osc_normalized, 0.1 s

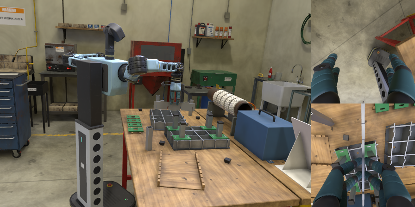R 235 -461 244, 0 0 -100, 67 74 0, 0, tips 19 -7 130, 19 7 130, -19 7 130, -19 -7 130. L 272 507 233, 0 0 -100, 41 -91 0, 112, tips 19 66 131, 19 -66 131, -19 -66 131, -19 66 131. Base. Camera -868 -1456 619, 67 70 -25, 74 -68 6

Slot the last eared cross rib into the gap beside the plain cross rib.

[0.094, 0.117, -0.020, -0.001, 0.001, 0.004, 1.00, 0.000, 0.000, 0.000, 0.000, 0.000, 0.000, 0.000, 0.000, 0.000, 0.000, 0.000, 0.000, 0.000, 0.000, 0.000, 0.000, 0.000, 0.000, -1.00, 0.000, 0.000, 0.000, 0.000, 0.000, 0.000, 0.000, 0.000, 0.000, 0.000, 0.000, 0.000, 0.000, 0.000, 0.000]
